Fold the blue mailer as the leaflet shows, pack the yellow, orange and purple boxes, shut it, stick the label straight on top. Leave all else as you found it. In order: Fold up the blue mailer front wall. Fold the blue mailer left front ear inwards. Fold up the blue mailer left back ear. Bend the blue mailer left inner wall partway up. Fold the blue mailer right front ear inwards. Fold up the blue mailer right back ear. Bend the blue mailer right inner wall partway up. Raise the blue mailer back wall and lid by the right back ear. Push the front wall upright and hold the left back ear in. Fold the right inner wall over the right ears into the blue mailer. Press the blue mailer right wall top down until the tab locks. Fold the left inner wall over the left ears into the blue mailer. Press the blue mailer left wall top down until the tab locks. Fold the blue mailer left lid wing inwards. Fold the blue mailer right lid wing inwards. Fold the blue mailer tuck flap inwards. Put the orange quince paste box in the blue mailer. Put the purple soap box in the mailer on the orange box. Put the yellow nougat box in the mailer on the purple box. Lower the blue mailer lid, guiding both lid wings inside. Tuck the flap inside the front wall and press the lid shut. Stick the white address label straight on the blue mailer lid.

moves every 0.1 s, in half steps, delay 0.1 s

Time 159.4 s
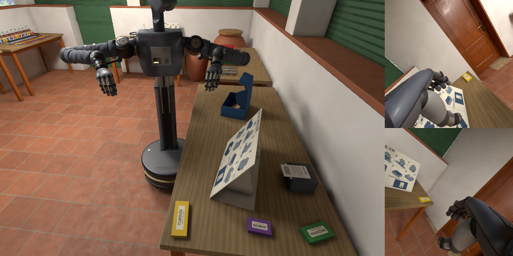C535 R400610484521590462542456421050t515514624i521579625m504580625r488580621l473581609e313587569 L520610497488590458524544587067t515494624i521412625m504412625r487412622l473412609e583601599

R498500499 B565498480
B567498481
B570498481
B571498480
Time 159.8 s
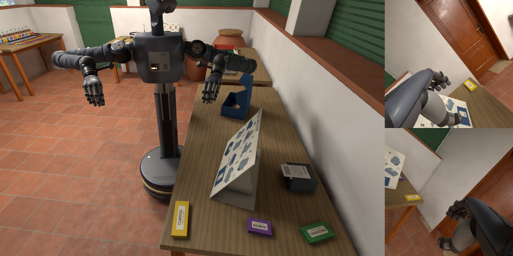C535 R394610458519590460537456418050t515514624i521579625m504580625r488580621l473581609e313587549 L514610463485590459529544585067t515494624i521412625m504412625r487412622l473412609e585601562

B571498481
B572498481
R502500501 B572498481
B571498482
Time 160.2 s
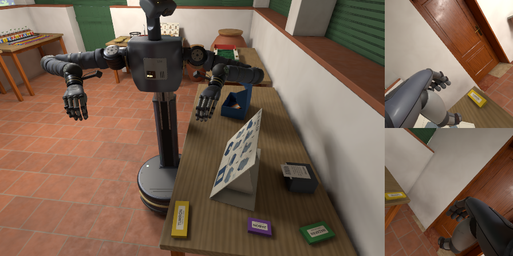C535 R387610429516590459532456416050t515514624i521579625m504580625r488580621l473581609e311587526 L507610427483590460535544583067t515494624i521412625m504412625r487412622l473412609e583601521

B570499482
B568499482
B566499481
B563499481
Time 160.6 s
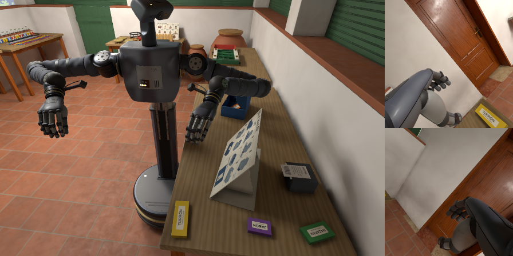C535 R379610402514590458527456414050t515514624i521579625m504580625r488580621l473581609e309587502 L498610393480590461540544581067t515494624i521412625m504412625r487412622l473412609e580601482

L499498502498500499500 B560499483
B557499484
B553499486
B549499487
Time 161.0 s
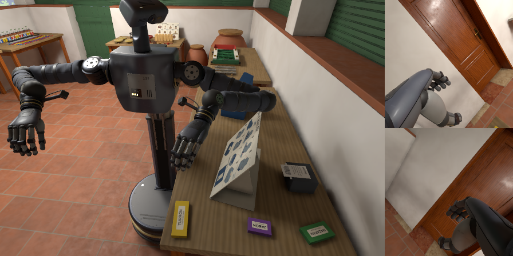C535 R370610379512590458522456413050t515514624i521579625m504580625r488580621l473581609e305587483 L489610364479590462544544578067t515494624i521412625m504412625r487412622l473412609e575601448

B544499488
B539499490
R500498504 B534499491
R500498504 B529499493
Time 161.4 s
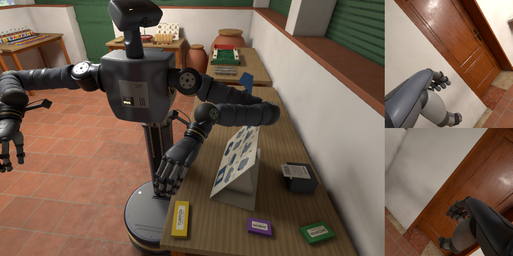C535 R362610363510590457519456412050t515514624i521579625m504580625r488580621l473581609e302587468 L481610343477590463547544577067t515494624i521412625m504412625r487412622l473412609e570601423

B523499495
B517500497
B511500498
B505500498
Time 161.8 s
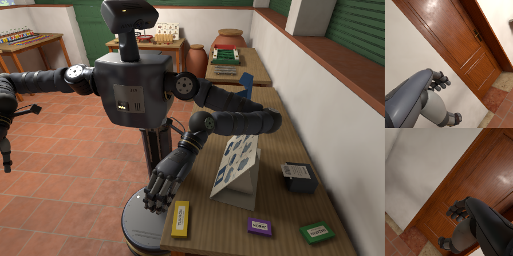C535 R359610355509590457518456412050t515514624i521579625m504580625r488580621l473581609e300587461 L477610333477590463548544576067t515494624i521412625m504412625r487412622l473412609e567601410

hold
hold
hold
hold
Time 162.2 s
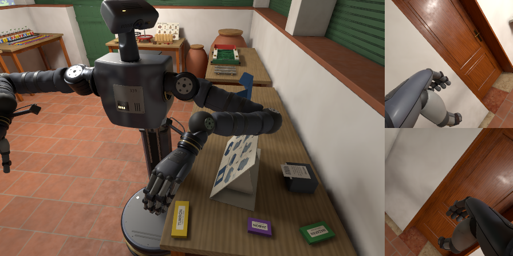C535 R359610355509590457518456412050t515514624i521579625m504580625r488580621l473581609e299587460 L477610333477590463548544576067t515494624i521412625m504412625r487412622l473412609e567601408

hold
hold
hold
R540520507502490504500t500498500i500502500m500501500r500502500l500502500 L523518497506508494500t500501500i500498500m500498500r500498500l499497499
